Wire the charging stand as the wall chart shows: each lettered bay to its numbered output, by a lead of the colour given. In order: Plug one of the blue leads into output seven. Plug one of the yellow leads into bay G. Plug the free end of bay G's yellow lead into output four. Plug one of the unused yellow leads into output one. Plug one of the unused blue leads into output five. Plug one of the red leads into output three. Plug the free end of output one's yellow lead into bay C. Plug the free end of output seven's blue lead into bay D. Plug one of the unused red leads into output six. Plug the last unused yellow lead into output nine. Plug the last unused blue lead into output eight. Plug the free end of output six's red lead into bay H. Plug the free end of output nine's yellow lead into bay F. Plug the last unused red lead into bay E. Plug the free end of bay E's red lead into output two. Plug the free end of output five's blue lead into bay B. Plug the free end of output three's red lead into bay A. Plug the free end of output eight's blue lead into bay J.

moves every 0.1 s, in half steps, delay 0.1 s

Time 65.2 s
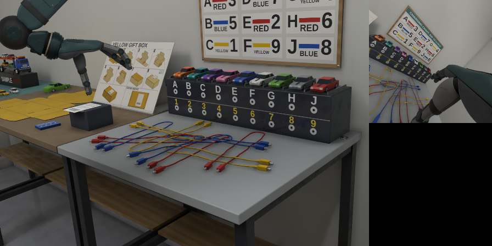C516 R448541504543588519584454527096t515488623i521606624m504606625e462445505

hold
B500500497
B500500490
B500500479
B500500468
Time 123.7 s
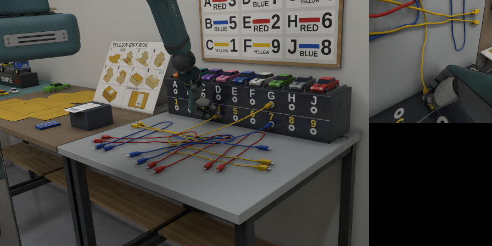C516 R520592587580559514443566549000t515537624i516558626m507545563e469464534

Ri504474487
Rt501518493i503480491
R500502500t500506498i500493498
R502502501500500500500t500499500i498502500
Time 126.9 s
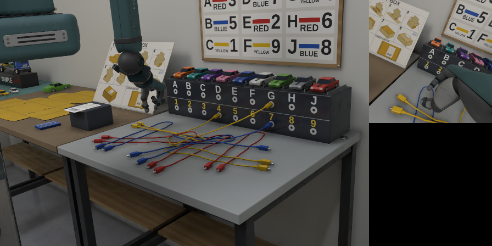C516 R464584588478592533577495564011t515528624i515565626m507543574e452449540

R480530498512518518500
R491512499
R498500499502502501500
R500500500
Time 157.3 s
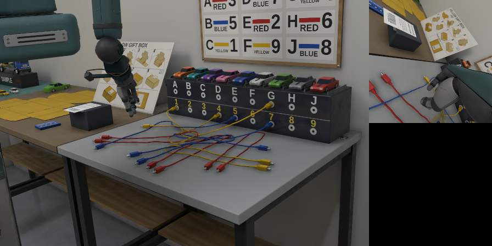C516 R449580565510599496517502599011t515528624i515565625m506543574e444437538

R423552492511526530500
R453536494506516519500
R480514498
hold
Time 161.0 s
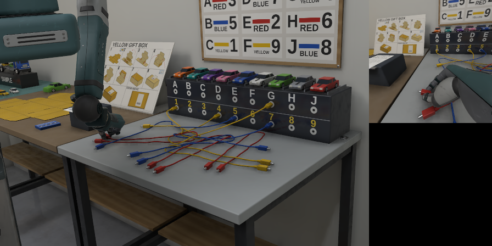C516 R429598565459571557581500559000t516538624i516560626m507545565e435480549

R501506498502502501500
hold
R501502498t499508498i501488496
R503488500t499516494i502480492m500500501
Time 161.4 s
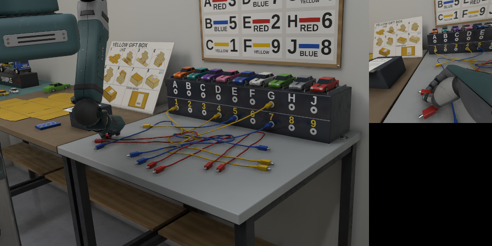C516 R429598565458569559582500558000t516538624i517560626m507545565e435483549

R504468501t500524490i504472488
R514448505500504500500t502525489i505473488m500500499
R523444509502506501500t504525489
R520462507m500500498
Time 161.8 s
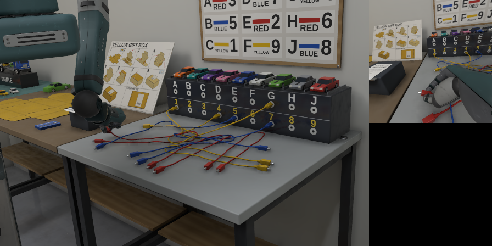C516 R430593565459569559582500557000t512538624i516558626m507545565e436477549

R508486503500502500500
hold
hold
hold
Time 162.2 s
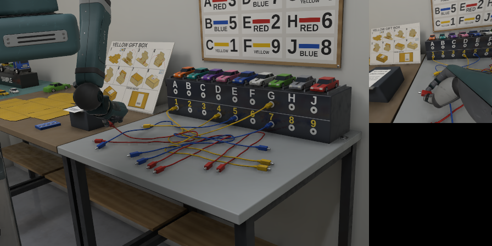C516 R432588566460569560583500555000t512538624i517558626m507545563e438472549

hold
R501500498
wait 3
R528498510494514513500t506526489
R553494518489530526500
R568492521485536531500
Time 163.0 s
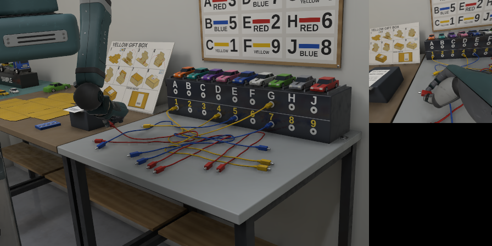C516 R434588566460569561585503552000t513538624i517558626m507545563e439471548

R568492518485536531500
R569494519487538530500
R572494519487538530500
R572496519487538530500
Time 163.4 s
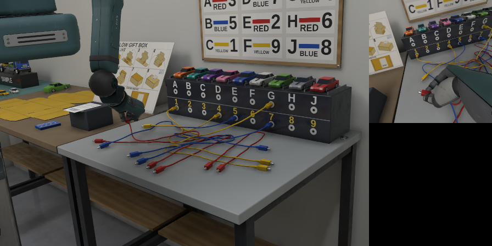C516 R448586571461566565592527527000t513538624i517558626m507545563e448460545

R572498519487538530500
R571500521487540530500
R572502519488540528500
R572502519486540527500
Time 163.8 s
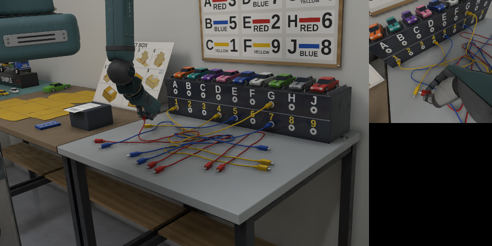C516 R462586576466564569588548499000t513538624i517558626m507545563e454453540

R572504519486540527500
R574506520487540525500
R574508520487540525500
R574506520486540524500
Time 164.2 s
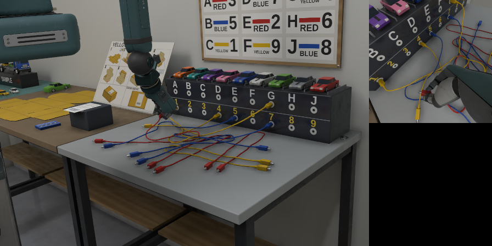C516 R476587580474564572572563470000t513538624i517558626m507545563e460450537

R574506520486542524500
R573506522487542522500
R572508526485540521500
R567510530487534518500
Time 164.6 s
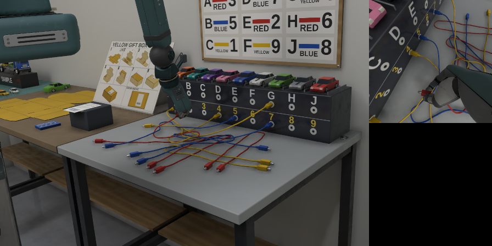C516 R491588585484567572548569446000t513538624i517558626m507545563e464452535

R556514532490528515500
R543514530494516508500
R530512526
R517506514
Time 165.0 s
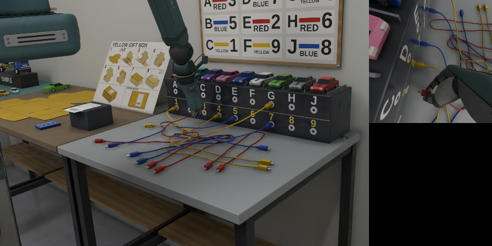C516 R503591592491572569529568433000t513538624i517558626m507545563e468460534

R507502505
hold
hold
R505500506501498498500
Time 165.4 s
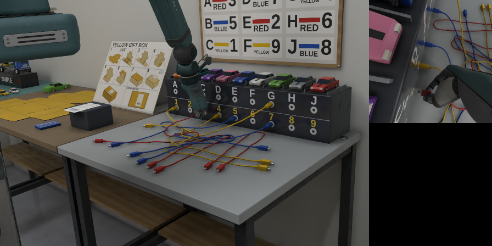C516 R505592593491572569529568433000t513538624i517558626m507545563e468463534

R511502512502494497500t507526489i504475489
R512502514502494497500
R510500510501498498500
R508496510498506503500
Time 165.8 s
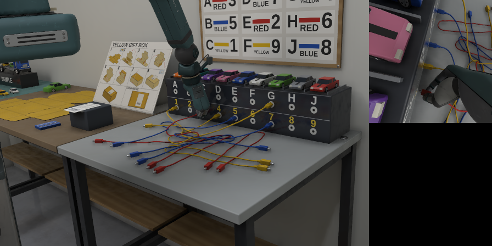C516 R507592596491571570532569435000t515538624i516559626m507545563e468465534

R508496510493512507500
hold
hold
hold
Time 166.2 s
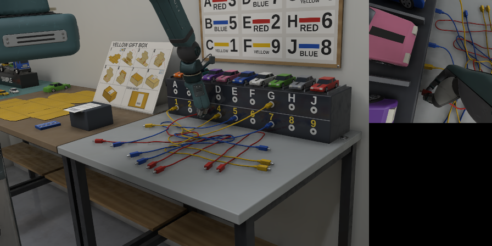C516 R507592596491573568526567431000t514539624i516559626m507545563e468466535

R502500501t504521491i504477490
R496502495t504519492i504479491
R495502494t503517493i502481492
R491502491500498500500t504516494i499482493
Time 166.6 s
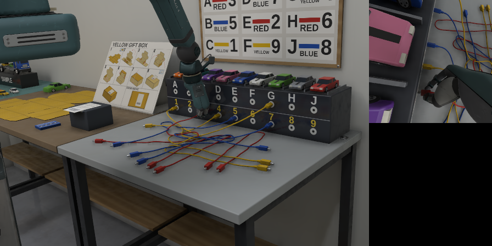C516 R507592596492573568526567431000t514539624i519559626m507545563e468466535

R491500491t504515495i500483494
R493500493t504515495i502484494
hold
Rt503514495i503485495
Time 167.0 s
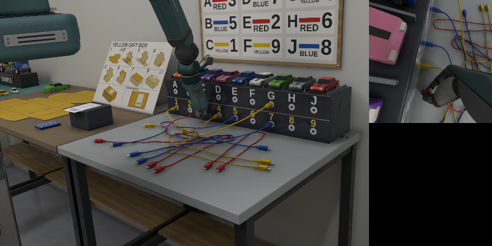C516 R505593594491573568527567431000t515538624i516559626m507545563e468464535

Rt502514495
hold
Rt501514495
Ri501486495
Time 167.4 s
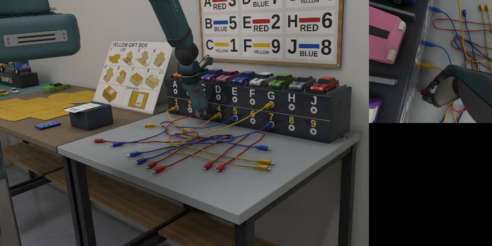C516 R505593594491573568527567431000t516538624i517559626m507545563e468464535

R498498499502496497500
R498498499507486493500
R501498498511480488500
R501500498511476484500
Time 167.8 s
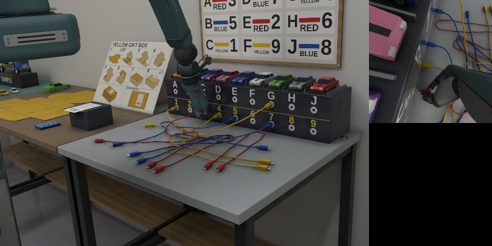C516 R505592594489571569533568435000t515538624i516559626m507545563e468463535

R501500498509482487500
R500500500505490493500
hold
hold
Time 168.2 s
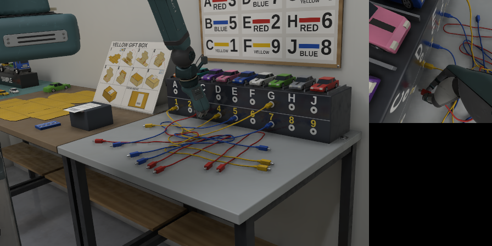C516 R505592594487569572545569443000t515538624i516559626m507545563e469462534

Rt500513495
R502500501501500498500t501520492i504479492
R505500503502498497500t502525489i505474489
R508500506502496497500t502526489i504474488
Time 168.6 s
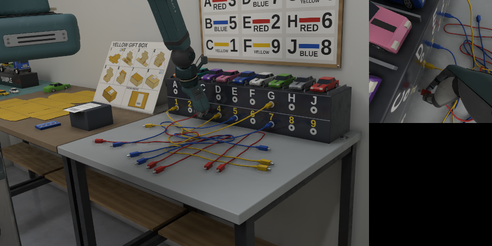C516 R505592594487568572545569443000t514538624i517559626m507545563e469462534

R510500507502498497500t503526489i503474488
R509500509499504502500
R508498510495510507500
R506498509494510508500
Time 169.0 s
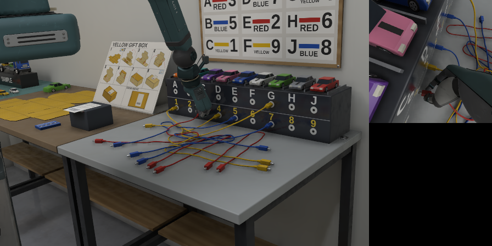C516 R507592596487568572545569443000t512539624i517559626m507545563e469463534

R504498505497506505500t507525489
hold
Rt510524490
hold
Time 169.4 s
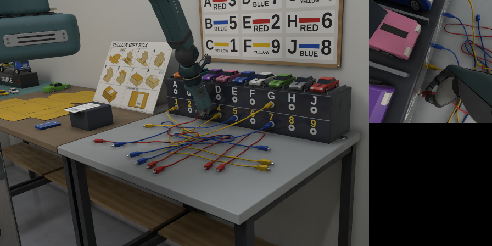C516 R507592597488569571541569440000t509540623i518559626m507545563e469465534

Rt511524490i503474488
hold
R500500500t512521491i503477490
R498502496t512519493i503480492
R496502495t511518493i503482493
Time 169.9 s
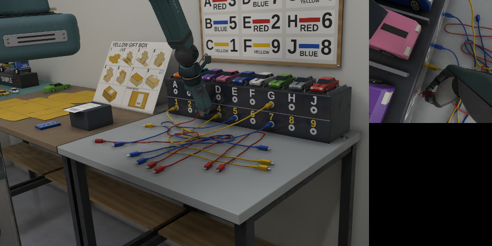C516 R507592597488569571541569440000t509539623i515559626m507545563e469464534

R495502494t510517494i503483494
R495500494t507516494i501484494
R494500491i503485494
R495500494t501515495i502485495
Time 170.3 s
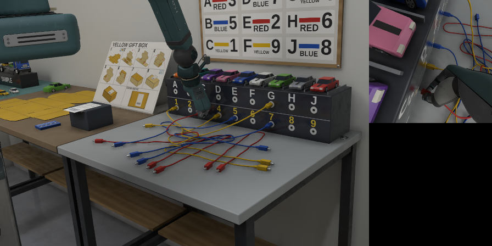C516 R506592595488569571541569440000t517538624i516559626m507545563e469464534

hold
Rt499514495
hold
hold
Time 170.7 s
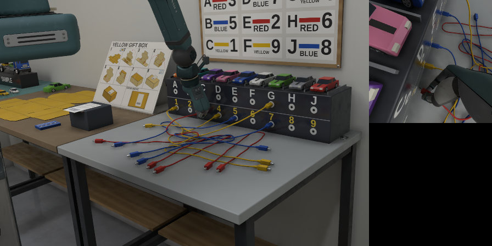C516 R506592595488569571541569440000t517538624i515560626m507545563e469463534

hold
R500500497506488492500
R498500496509478484500t500514495
R497500493511474481500
